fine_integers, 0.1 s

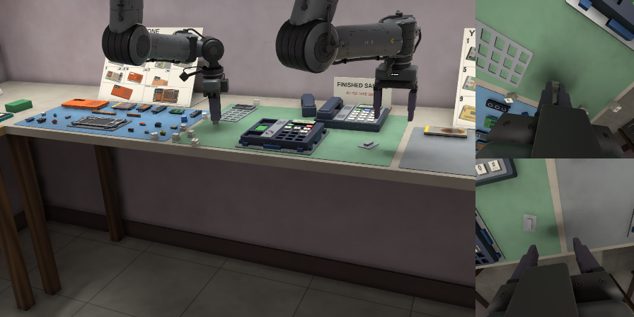R 272 -309 101, 0 0 -100, 0 -100 0, 71. L 337 237 35, 0 0 -100, -95 -30 0, 13. Base. Camera -986 -480 494, 83 41 -38, 42 -91 -6
27234,-30926,10070,-31371,-75,-70,7102,33737,23696,3451,-25307,18595,-79,1301,0,0,0

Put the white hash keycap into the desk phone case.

27208,-30980,10079,-31376,-77,-69,7102,33013,21664,5651,-26935,16221,42,902,-6,5,0
